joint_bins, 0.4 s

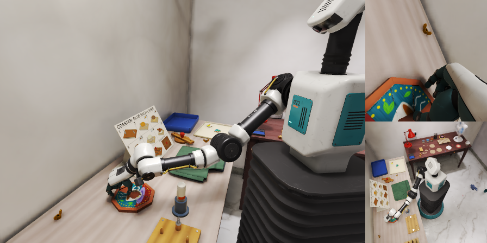R joints 45 -13 42 -29 -52 9, 678 -145 29, 1 -26 -97, 100 5 0, 32, tips 15 15 124, 15 79 125, 6 44 74, -10 42 64, -21 38 58. Torso joints 351. Base. Camera 524 539 588, -13 -93 -34, -99 12 4

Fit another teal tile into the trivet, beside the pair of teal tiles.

131 128 123 127 130 130 85 128 128 128 128 128 128 128 128 128 128 127 129 128 128 129 128 128 128 128
